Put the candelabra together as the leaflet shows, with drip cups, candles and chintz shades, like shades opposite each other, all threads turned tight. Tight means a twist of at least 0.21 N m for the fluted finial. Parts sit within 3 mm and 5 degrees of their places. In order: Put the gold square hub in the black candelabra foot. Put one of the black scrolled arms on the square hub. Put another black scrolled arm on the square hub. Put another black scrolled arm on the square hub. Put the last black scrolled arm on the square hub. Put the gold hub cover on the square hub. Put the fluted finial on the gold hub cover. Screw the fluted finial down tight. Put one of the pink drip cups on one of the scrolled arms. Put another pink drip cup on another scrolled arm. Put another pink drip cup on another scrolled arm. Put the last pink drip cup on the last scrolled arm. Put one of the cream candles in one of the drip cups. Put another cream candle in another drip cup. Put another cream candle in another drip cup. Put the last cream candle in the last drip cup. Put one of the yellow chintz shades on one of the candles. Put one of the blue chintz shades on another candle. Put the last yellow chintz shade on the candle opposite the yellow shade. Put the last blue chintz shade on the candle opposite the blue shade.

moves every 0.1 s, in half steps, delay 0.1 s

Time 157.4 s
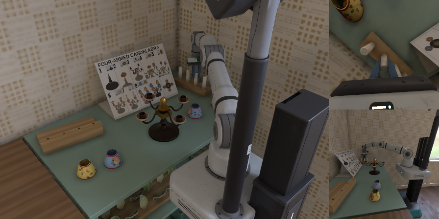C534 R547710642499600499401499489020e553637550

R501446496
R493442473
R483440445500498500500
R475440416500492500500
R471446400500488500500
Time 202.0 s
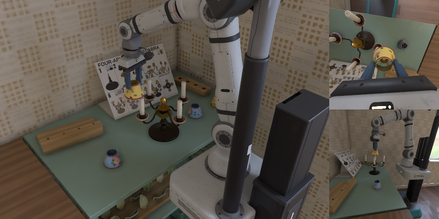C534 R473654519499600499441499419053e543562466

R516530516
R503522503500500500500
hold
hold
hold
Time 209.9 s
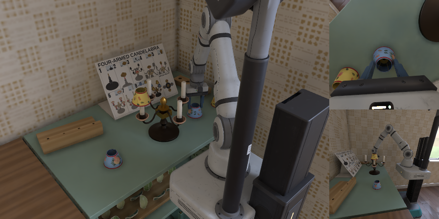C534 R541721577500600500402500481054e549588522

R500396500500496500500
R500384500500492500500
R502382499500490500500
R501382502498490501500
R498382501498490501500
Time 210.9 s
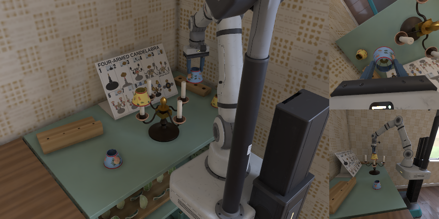C534 R535666576500600500406500466054e551568492

R402442479498488501500
R397450479498490501500
R393452478500490500500
R392454476501488502500
R394456476501488502500
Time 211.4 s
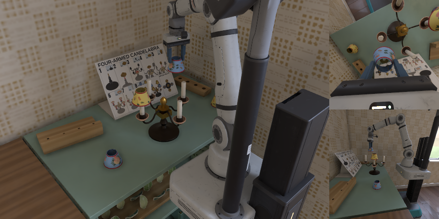C534 R510651571501600500410500457054e544568488

R393470478498490501500
R395490477498492501500
R416530483500492500500
R445562487501494502500
R475566494
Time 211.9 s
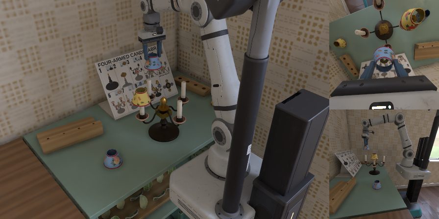C534 R486650565501600499414500449054e535571490

R491550499
R500524500
hold
hold
hold
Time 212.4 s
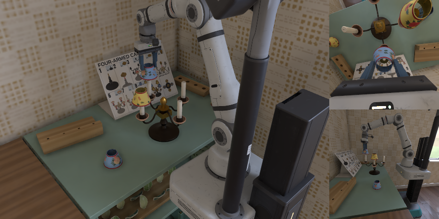C534 R484659565500600499414499449054e534571491

R500500500
hold
R501504496
R500506494
R500508494
R499510498
R500510500
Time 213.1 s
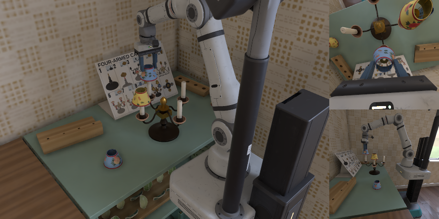C534 R484661564500600499414499449054e533571491

R500510500
R502510499
R502512499
R500510500
R500510500
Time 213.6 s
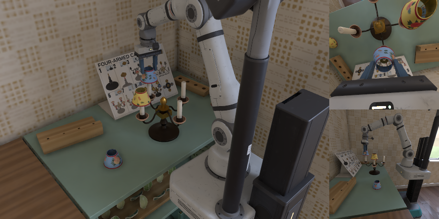C534 R484663564500600499414499449054e533572492

R500510500
R502510499
R500510500
R500510500
R500510500
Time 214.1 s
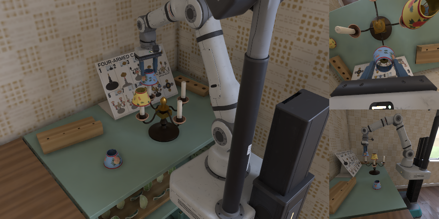C534 R484666564500600499414499449054e533572493

R500510500
hold
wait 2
R500500500500500500510
R500500500500500500514
hold
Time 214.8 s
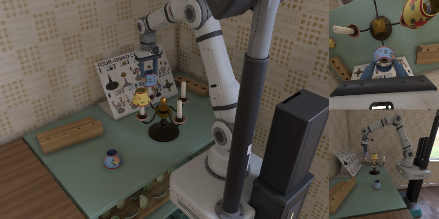C534 R484668564500600499414500449056e532573493

hold
hold
R500496500
R500480500
R503460501500500500506
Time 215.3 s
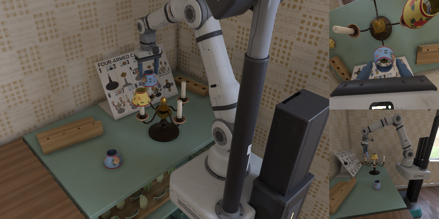C534 R484667564500600499414500449068e532573493

R515432505500502500500
R534420512500504500500
R564452524500508500500
R591500536500512500500
R602544543499516498500
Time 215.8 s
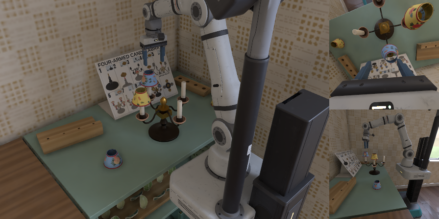C534 R492654567500600500412499452074e537570490

R601558541499518498500
R598564538500520500500
R598564538500520500500
R599562540502520499500
R598564538501520497500
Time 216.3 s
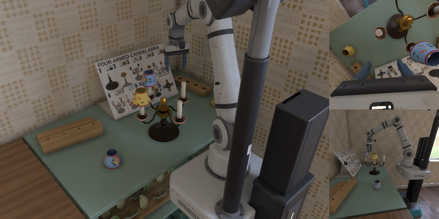C534 R517669578499600499406499467074e544571497

R598564538502520499500
R598564538500520500500
R598562538500520500500
R596562539499520498500
R597564540501520497500
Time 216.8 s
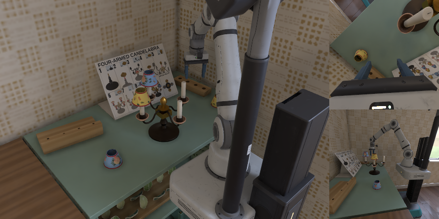C534 R542685588499600499401499484074e551577508

R599564540502520499500
R598564538502518499500
R595564537500516500500
R587568536499514498500
R576570531499510498500
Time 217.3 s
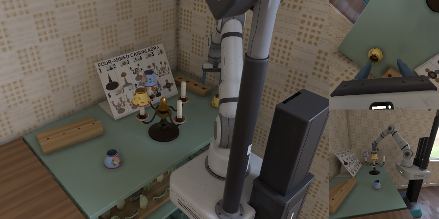C534 R566701597499600499400499500074e561587521

R552562520502506499500
R529546509
R510526503
hold
hold
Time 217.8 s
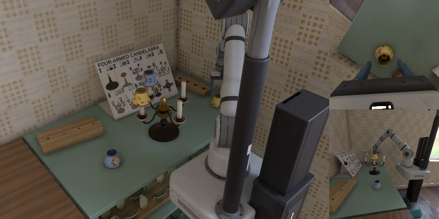C534 R575713601500600499400500504074e568596529

hold
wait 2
R501522502500500500489
R499542504
R499552503
R499542503
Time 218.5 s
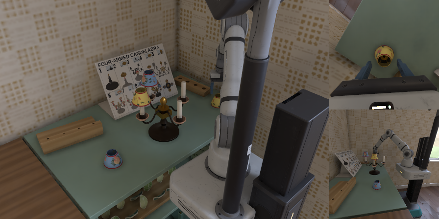C534 R575718602500600499400500504064e568599532

R500524500
hold
hold
R499498498500500500487
hold
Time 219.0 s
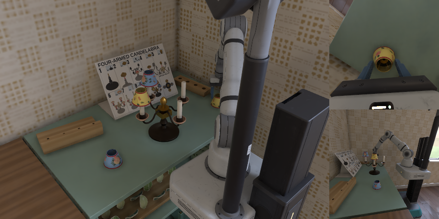C534 R575723602500600500400500504063e568601533

R500500500
hold
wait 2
R500496500
R500476500
R500452500
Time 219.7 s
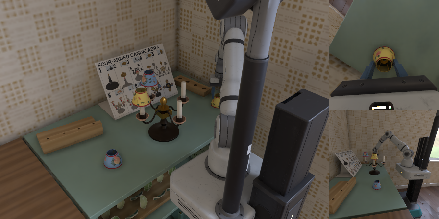C534 R575722602500600499400500504054e568600533

R497422497500496500500
R493402492500494500500
R481392483500492500500
R470396474500490500500
R455406463498488501500
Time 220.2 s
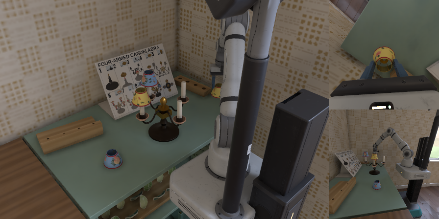C534 R573704600500600500400500500054e566591525

R444414454498488501500
R437422448498488501500
R432426445500488500500
R431430441500486500500
R431430441500486500500
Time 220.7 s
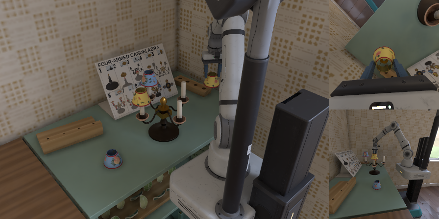C534 R560682589500600500401500490054e560577508

R431430441498488501500
R432430443498488501500
R431432441498488501500
R431430441500488500500
R430432440498488501500
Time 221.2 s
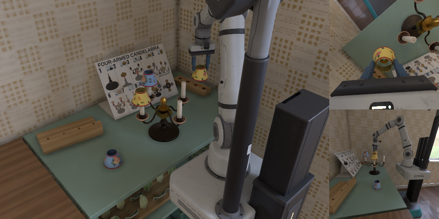C534 R543665574500600500402500479054e554567491

R431440441498488501500
R434468445498492501500
R441500451500494500500
R462524469
R483530487
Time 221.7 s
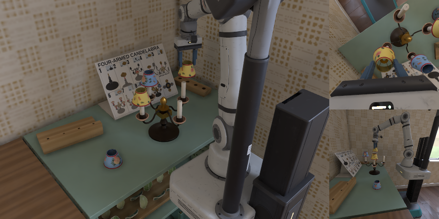C534 R526654560501600499404501471054e552563477

R497522499
hold
hold
hold
hold
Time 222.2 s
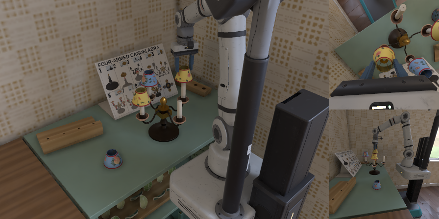C534 R524659558501600499405500470054e551563477

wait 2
R501504497
R501508497
R501510497
R500510500
R500510500
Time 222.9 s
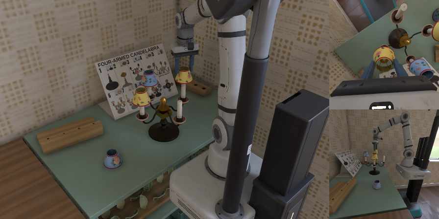C534 R524661558501600499405500470054e551563478

R500510500
R499510498
R499510498
R500510500
R500510500
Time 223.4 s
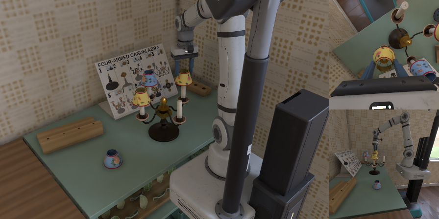C534 R524663558501600499405500470054e551564478

R502510499
R500510500
R500510500
R500512500
R500510500
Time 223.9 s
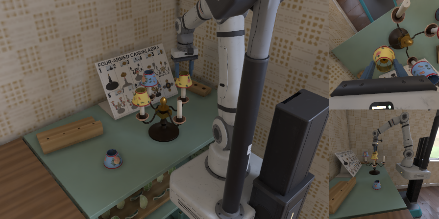C534 R524666558501600499405500470054e550564480

R500510500
R500506500
hold
R500500500
hold
R500500500
hold
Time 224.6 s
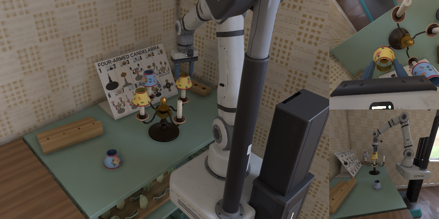C534 R524667558501600499405500470054e550564480

hold
hold
R500500500501500502510
R500500500501500502514
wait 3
R500496500
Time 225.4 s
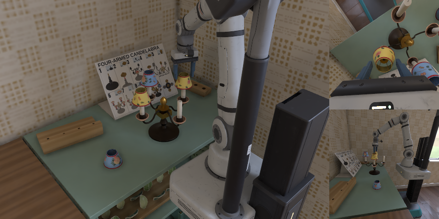C534 R524667558500600500405500470068e550564480

R500480500
R497462497500500500506
R483440483500498500500
R463428466500496500500
R439442445500492500500
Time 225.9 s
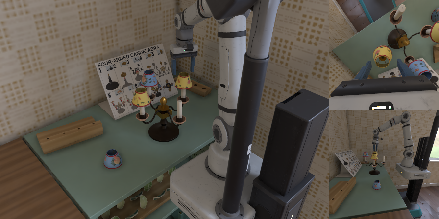C534 R522659556500600500405500469074e551563477

R420468428500488500500
R411490421498482501500
R408498420498480501500
R408500420498478501500
R406502418500476500500
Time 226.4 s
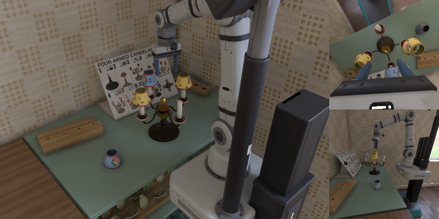C534 R500653536500600499410500456074e551561465

R406500418501474502500
R408502420499476503500
R408502420499476503500
R407502420498476501500
R406500418498474501500
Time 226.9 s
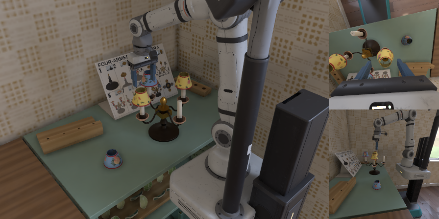C534 R479653517500600500420500439074e548561463

R406502418499474503500
R408504420499476503500
R409510422499476503500
R415530426500476500500
R424556433500476500500
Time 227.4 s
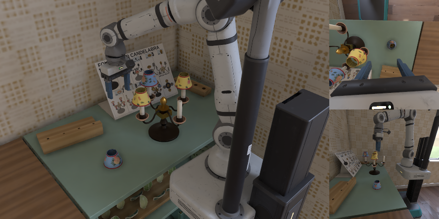C534 R457654497500600500435499424074e539563462

R446586453498476501500
R468606475499474503500
R487620492499474503500
R494622496501476502500
R497622499500480500500
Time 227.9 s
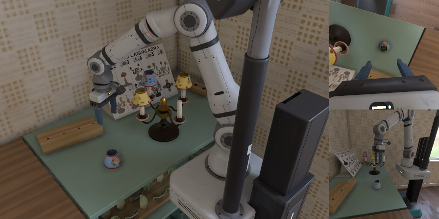C534 R447678489500600499453499412074e523567464

R498620501500482500500
R498616501500486500500
R500608500501492502500
R500582500501496502500
R500556500
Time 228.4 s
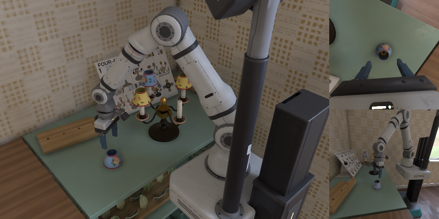C534 R447707489500600500464499407074e507577470

R500526500
hold
R500500500
hold
R500500500
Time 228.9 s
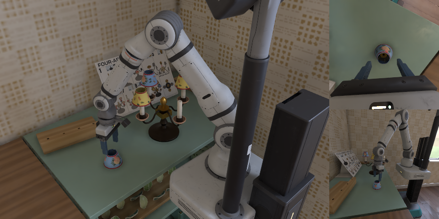C534 R447712489499600500464499407074e503580471

R502506499
R502520499499500498500
R503536501499500498489
R501546502
R503542501
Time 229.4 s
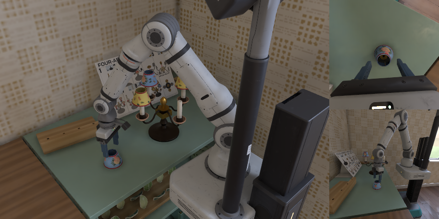C534 R447718489500600499464499407067e499583472

R500534500
R500522500
hold
hold
hold
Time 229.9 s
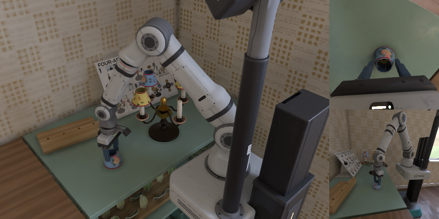C534 R447723489500600499464499407063e496586473

R500500500499500498488
hold
hold
hold
R500486500
R500460500500500500496
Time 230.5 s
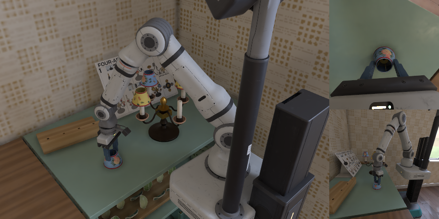C534 R447723489501600499464499407054e496586473

R500428500501502502500
R500400500501504502500
R500384500500510500500
R500378500499514498500
R502378499499518498500
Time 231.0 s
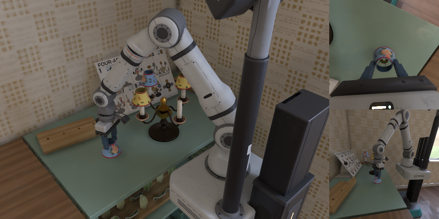C534 R447705489500600499461499408054e507577470

R500378500500520500500
R510378503500522500500
R522382509500522500500
R545394518500522500500
R567410528500522500500
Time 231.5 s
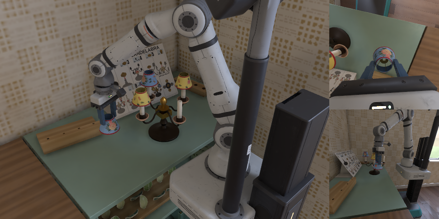C534 R449674490500600499446499416054e525567465

R588430535499520498500
R600446539499520498500
R608458543501522497500
R608462543502522499500
R610464542502522499500
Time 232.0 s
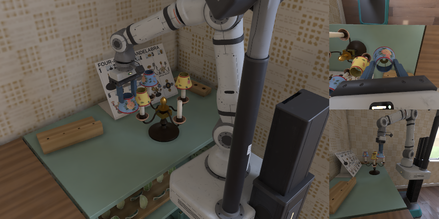C534 R473656499500600499430499429054e550561458

R608464543499522498500
R609464545499522498500
R609462545501520497500
R611470544501520497500
R613484543501518497500
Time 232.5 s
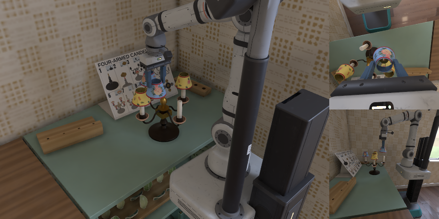C534 R497647509500600499419499442054e563560450

R596516539502516499500
R571554528501510497500
R542574517499506498500
R518566511
R506540504
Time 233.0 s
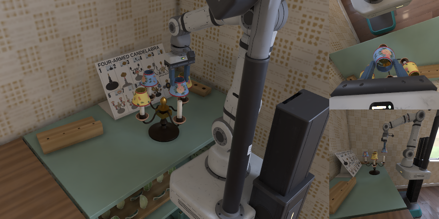C534 R518654517500600499413500452054e565560445

hold
hold
R500500500
hold
hold
R499504498
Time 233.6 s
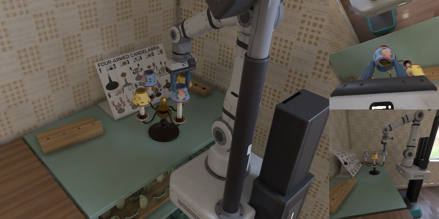C534 R518659518500600499412500452054e563560447

R499508498
R499510498
R498510501
R498510501
R500510500
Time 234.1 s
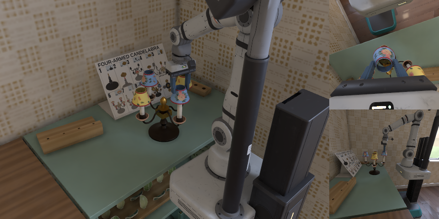C534 R518661517500600499412500452054e563560448

R500510500
R500510500
R500512500
R500512500
R500510500
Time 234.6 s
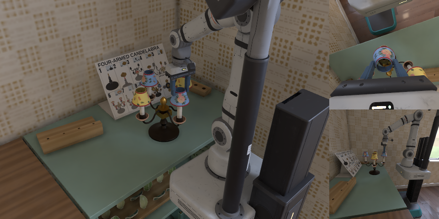C534 R518664517500600499412500452054e562560449

R500510500
R500510500
R500510500
R500510500
R500510500
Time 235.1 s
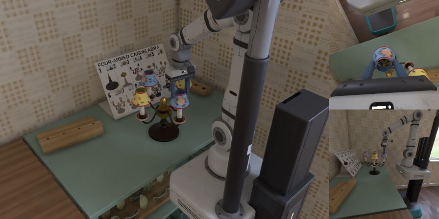C534 R518667517500600499412500452054e561560450

hold
R500502500
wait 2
R500500500500500500510
R500500500500500500514
hold
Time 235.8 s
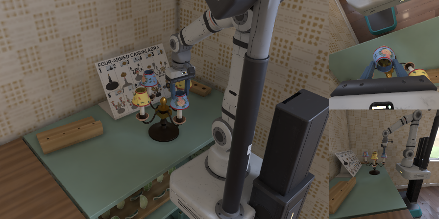C534 R518668517500600499412500452054e561560451

hold
hold
R500496500
R500482500
R500462500
R500442500
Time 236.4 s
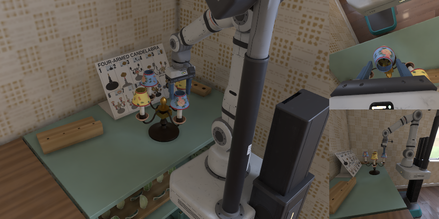C534 R518666517500600499412500452068e561560450

R500428500
R500428500
R500432500
R500448500
R500462500
